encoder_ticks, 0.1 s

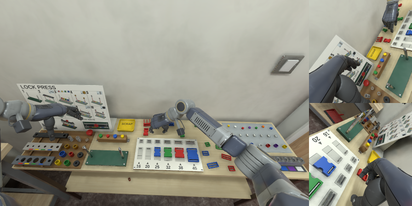R joints 20 53 -69 66 77 -66 -64, 525 4 860, 13 1 -99, -7 100 0, 30, tips 15 15 124, 15 77 125, 7 43 72, -10 40 62, -21 39 57. L joints 79 50 -45 107 71 -102 -25, 409 367 1044, 0 0 -100, -87 50 0, 96, tips 15 12 123, 21 -106 124, 4 -106 125, -13 -107 122, -28 -104 102. Torso joints 616. Base. Camera 116 5 1481, 71 3 -70, 5 -100 0
2278,2651,1261,2802,2923,1300,1319,30,15,15,124,15,77,125,7,43,72,-10,40,62,-21,39,57,2943,2615,1535,3262,2855,885,1759,96,15,12,123,21,-106,124,4,-106,125,-13,-107,122,-28,-104,102,616,0,0,2048

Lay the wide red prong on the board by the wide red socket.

2184,2682,1294,2693,2935,1362,1248,30,15,15,124,15,76,125,7,44,73,-10,40,63,-21,39,59,2944,2614,1534,3263,2855,884,1758,96,15,12,123,21,-106,124,4,-106,125,-13,-107,122,-28,-104,102,617,0,0,2048
